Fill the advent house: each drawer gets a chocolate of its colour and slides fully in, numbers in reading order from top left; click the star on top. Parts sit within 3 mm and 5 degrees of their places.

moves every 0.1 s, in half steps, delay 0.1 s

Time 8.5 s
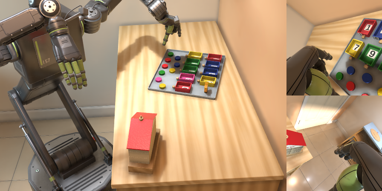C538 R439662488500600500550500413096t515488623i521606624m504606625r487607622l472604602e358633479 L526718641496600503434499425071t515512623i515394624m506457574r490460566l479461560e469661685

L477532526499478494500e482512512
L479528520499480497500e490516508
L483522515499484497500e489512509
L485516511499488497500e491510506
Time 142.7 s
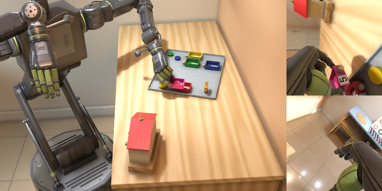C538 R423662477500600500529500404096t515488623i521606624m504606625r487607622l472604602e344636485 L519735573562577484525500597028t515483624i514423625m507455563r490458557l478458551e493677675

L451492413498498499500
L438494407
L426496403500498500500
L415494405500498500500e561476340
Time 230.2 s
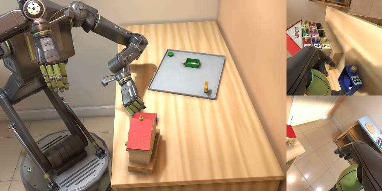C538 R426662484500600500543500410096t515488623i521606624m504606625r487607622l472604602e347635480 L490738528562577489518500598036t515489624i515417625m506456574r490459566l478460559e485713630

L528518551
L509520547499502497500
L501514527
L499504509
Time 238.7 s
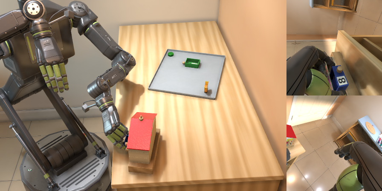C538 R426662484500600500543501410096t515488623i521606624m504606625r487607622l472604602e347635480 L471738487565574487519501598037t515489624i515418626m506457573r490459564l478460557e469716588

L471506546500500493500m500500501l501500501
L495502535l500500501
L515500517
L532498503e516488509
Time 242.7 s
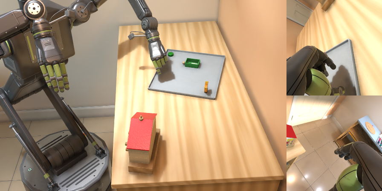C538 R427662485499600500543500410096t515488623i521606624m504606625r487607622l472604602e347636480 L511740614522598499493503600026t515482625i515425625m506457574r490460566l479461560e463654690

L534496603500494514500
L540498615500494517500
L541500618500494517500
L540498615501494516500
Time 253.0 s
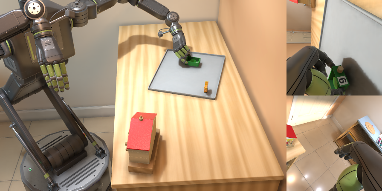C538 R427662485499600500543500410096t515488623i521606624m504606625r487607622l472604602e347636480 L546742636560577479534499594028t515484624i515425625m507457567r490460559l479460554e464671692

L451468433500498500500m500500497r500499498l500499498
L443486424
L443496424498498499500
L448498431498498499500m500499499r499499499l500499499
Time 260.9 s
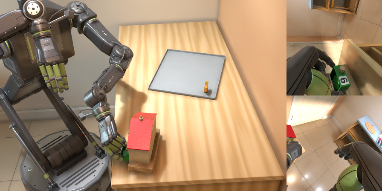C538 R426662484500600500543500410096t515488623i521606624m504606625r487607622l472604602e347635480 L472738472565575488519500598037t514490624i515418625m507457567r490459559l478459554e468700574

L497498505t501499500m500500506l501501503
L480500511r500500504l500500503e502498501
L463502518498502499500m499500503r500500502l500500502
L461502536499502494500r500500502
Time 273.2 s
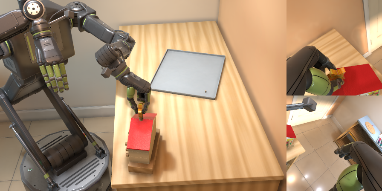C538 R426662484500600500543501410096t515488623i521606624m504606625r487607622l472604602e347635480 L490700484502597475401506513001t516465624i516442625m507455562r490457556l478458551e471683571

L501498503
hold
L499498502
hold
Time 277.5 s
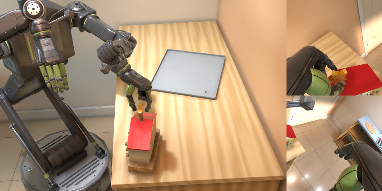C538 R426662484500600500543501410096t515488623i521606624m504606625r487607622l472604602e346635480 L490695485501597474402506520019t515477624i515430625m507456567r490459560l478459554e473682573

L481422524m499500506r500502504l502502504e509448504
L456424526m500500505e513432509
L431438526r500500502l501501503e509430511
L419458522l500500502e501440506
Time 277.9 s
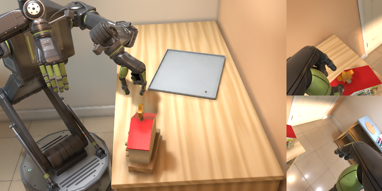C538 R426662484500600500543500410096t515488623i521606624m504606625r487607622l472604602e346635480 L482680490501596473402506520020t515478624i515429625m506457574r490461564l479461558e475669575

L425476517r500499501e494450498
L443480512r500499501e494458501
L467490509e496476499
L487496505e499492502
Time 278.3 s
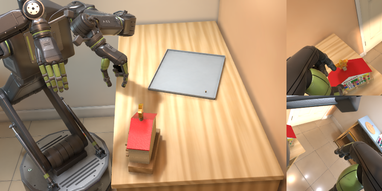C538 R426662484500600500543500410096t515488623i521606624m504606625r487607622l472604602e347635480 L469676492501597474402506519020t515478624i515429625m507457574r490460566l479461559e474660575

hold
hold
hold
hold
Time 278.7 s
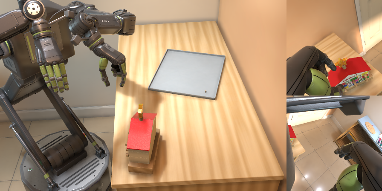C538 R426662484500600500543501410096t515488623i521606624m504606625r487607622l472604602e347635480 L469676493501597474402506520020t515478624i515429625m507457574r490460566l479461559e474660575

hold
hold
hold
hold
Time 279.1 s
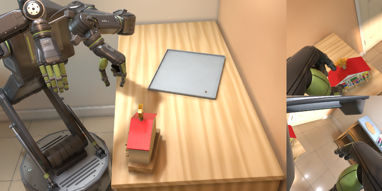C538 R426662484500600500543501410096t515488623i521606624m504606625r487607622l472604602e347635480 L469676492500597474402506520020t515478624i515429625m507457574r490460566l479461559e474660575

hold
hold
hold
hold
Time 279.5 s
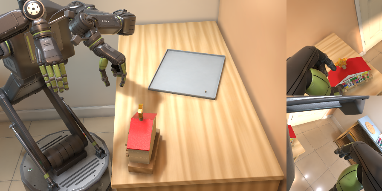C538 R426662484500600500543501410096t515488623i521606624m504606625r487607622l472604602e347635480 L469676492500597474402506520020t515478624i515429625m507457574r490460566l479461559e474660575

done
